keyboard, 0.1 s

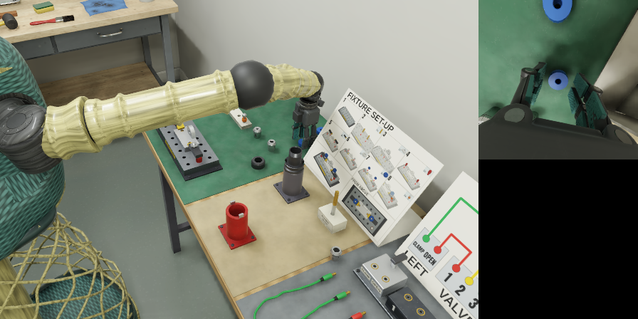R 234 1011 1275, -1 100 -1, 43 0 -90, 52. Camera 1894, 0 66 75, 100 0 0

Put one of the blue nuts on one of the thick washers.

> f3
